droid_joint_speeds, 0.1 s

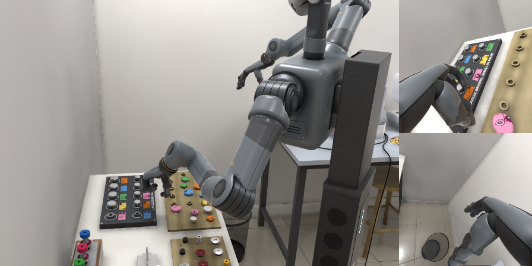R joints 18 140 -52 122 -34 14 156, 444 -413 306, 0 0 -100, 100 0 0, 96, tips 17 -13 122, 29 106 123, 6 107 125, -18 107 121. L joints -4 50 -35 120 5 -61 58, 477 241 62, 1 0 -100, -100 -8 -1, 22, tips 17 -20 108, 26 -73 109, 6 -44 75, -13 -40 66. Torso joints 689. Base. Camera -336 1243 818, 50 -78 -37, -84 -54 2

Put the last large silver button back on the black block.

[0.04, 0.02, -0.01, 0.00, 0.01, 0.03, 0.00, 0.00, 0.000, 0.000, 0.000, 0.000, 0.000, 0.000, 0.000, 0.000, 0.000, 0.000, 0.000, 0.000, -0.44, -0.04, -0.21, 0.46, -0.57, -0.19, 0.24, 0.77, 0.000, 0.000, 0.000, 0.000, 0.000, 0.000, 0.000, 0.000, 0.000, 0.000, 0.000, 0.000, -0.013, 0.000, 0.000, 0.00]
